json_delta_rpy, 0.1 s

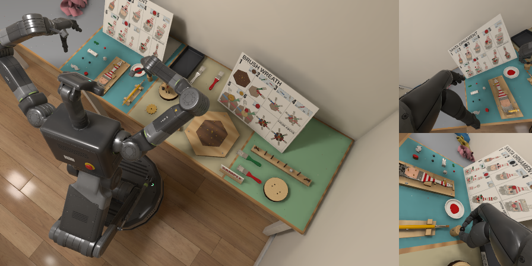R 511 -80 69, 0 0 -100, 70 71 0, 3, tips 15 34 124, 16 59 124, 6 44 66, -10 42 59, -22 41 53. L 417 202 321, 0 0 -100, -100 0 0, 96, tips 15 12 123, 21 -106 124, 4 -106 125, -13 -107 122, -28 -104 102. Base. Camera -224 -632 1419, 35 13 -93, 34 -94 0

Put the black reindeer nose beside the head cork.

{"right": {"position": {"x": 0.3, "y": 0.1, "z": -1.3}, "rotation": {"roll": 0.1, "pitch": -0.2, "yaw": 0.0}, "grip": 0.00}}
